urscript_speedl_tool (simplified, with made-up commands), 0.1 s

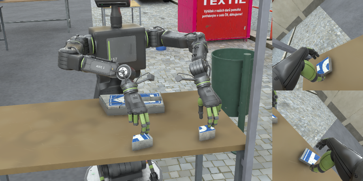R -3 617 1190, -1 100 0, 37 0 -93, 66, tips 15 6 125, 24 87 126, 7 87 126, -10 40 66, -21 40 59. L 269 625 1249, 0 100 1, -33 -1 94, 65, tips 15 -7 125, 24 -87 125, 6 -87 125, -10 -40 66, -22 -39 60. Base. Camera 705, -1 36 93, 100 3 0

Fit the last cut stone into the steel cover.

right: speedl(in_tool([0.000, 0.000, 0.000, 0.00, 0.00, 0.00]), a=5)
right: rq_move(79)
right: set_thumb([0.000, 0.000, 0.000])
right: set_index([0.000, 0.000, 0.000])
right: set_middle([0.000, 0.000, 0.000])
right: set_ring([0.000, 0.000, 0.000])
right: set_little([0.000, 0.000, 0.000])
left: speedl(in_tool([-0.005, -0.004, 0.093, 0.00, 0.00, -0.04]), a=5)
left: rq_move(81)
left: set_thumb([0.000, 0.000, 0.000])
left: set_index([0.000, 0.000, 0.000])
left: set_middle([0.000, 0.000, 0.000])
left: set_ring([0.000, 0.000, 0.000])
left: set_little([0.000, 0.000, 0.000])
set_base([0.000, 0.000, 0.00])
